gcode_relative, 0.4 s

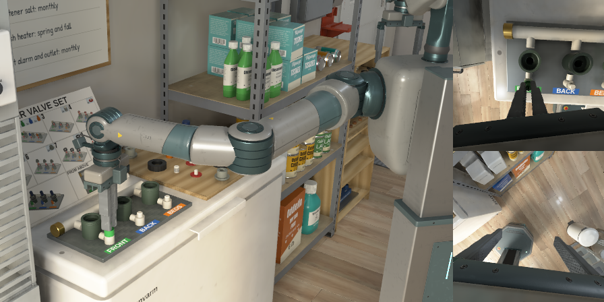R 504 -144 1161, 0 0 -100, 0 -100 0, 128. L -35 869 918, 0 1 -100, 82 -57 -1, 12. Base. Camera -1382 915 1691, 89 -22 -40, -23 -97 4

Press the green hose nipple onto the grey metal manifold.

T2 G91 G1 X-0.6 Y0.1 Z4.8 A0.0 B0.0 C0.0 S0.2
